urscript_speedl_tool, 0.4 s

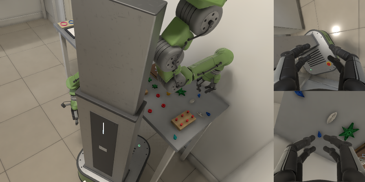R 496 781 799, 1 100 10, -98 -1 21, 21, tips 18 -18 146, 18 19 146, -18 18 146, -18 -19 147. L -230 1108 734, 9 91 -41, -44 41 80, 50, tips 18 33 147, 18 -33 147, -18 -33 147, -18 33 147. Base. Camera 1630, 10 73 68, 99 -13 0

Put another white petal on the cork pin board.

speedl(in_tool([0.093, 0.049, 0.022, 0.06, 0.15, 1.34]), a=5) # right
rq_move(213) # right
set_thumb([0.000, 0.000, 0.000]) # right
set_index([0.000, 0.000, 0.000]) # right
set_middle([0.000, 0.000, 0.000]) # right
set_ring([0.000, 0.000, 0.000]) # right
speedl(in_tool([0.000, 0.000, 0.000, 0.00, 0.00, 0.00]), a=5) # left
rq_move(153) # left
set_thumb([0.000, 0.000, 0.000]) # left
set_index([0.000, 0.000, 0.000]) # left
set_middle([0.000, 0.000, 0.000]) # left
set_ring([0.000, 0.000, 0.000]) # left
set_base([0.000, 0.000, 0.000])
